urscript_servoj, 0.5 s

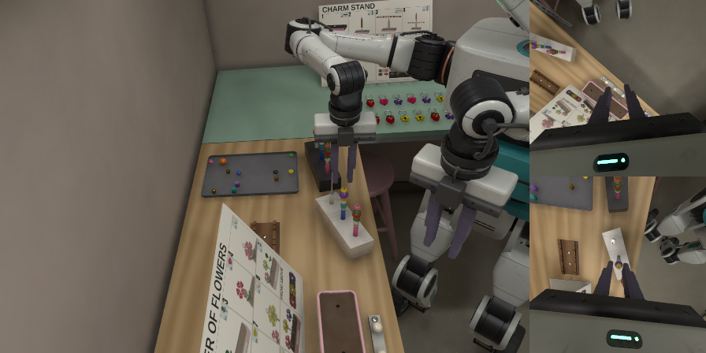R joints 107 66 -93 124 -77 96 21, 362 -272 180, 0 0 -100, -61 79 0, 23. L joints 112 4 -88 57 107 -105 55, 520 20 298, 0 0 -100, 0 100 0, 30. Torso joints 334. Base. Camera 1020 138 864, -53 -54 -66, -66 75 -9
servoj([1.8705, 1.1502, -1.6264, 2.1578, -1.3483, 1.6811, 0.3596]) # right
rq_move(210) # right
servoj([1.9556, 0.0752, -1.5427, 0.9883, 1.8658, -1.8271, 0.9579]) # left
rq_move(195) # left
set_torso([0.334])
set_base([0.000, 0.000, 0.0000])

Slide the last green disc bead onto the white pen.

servoj([1.9018, 1.3987, -1.5978, 2.2198, -1.3422, 1.7731, 0.5336]) # right
set_base([0.000, 0.000, -0.0001])
